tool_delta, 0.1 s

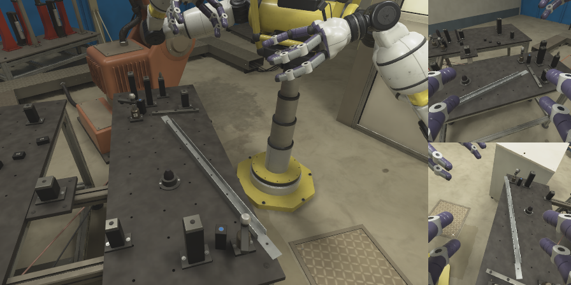R -59 281 1152, 25 60 -76, -87 -20 -45, 166, tips 29 -99 234, 29 93 235, -29 93 235, -29 -93 235. L 204 331 917, -92 40 1, 3 4 100, 167, tips 29 99 235, 29 -94 235, -29 -94 235, -29 94 235. Camera 684, 0 60 80, 100 0 0

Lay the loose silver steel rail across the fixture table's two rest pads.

R501515514509482518482t500508500i500488500m500488500r500512500 L495472511505491510483t500492500i500511500m500511500r500489500
